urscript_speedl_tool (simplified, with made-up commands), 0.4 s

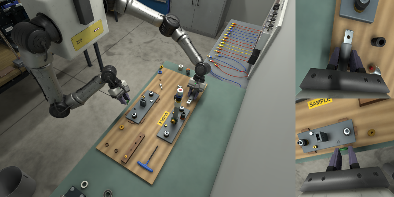R -134 751 610, 38 89 -26, -56 0 -83, 21. L 266 826 703, -24 89 -39, -85 0 52, 31. Base. Camera 865, -1 77 64, 100 1 0

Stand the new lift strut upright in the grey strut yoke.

right: speedl(in_tool([0.000, 0.000, 0.000, 0.00, 0.00, 0.00]), a=5)
right: rq_move(228)
left: speedl(in_tool([0.004, 0.000, -0.007, 0.00, 0.00, 0.00]), a=5)
left: rq_move(218)
set_base([0.000, 0.000, 0.000])
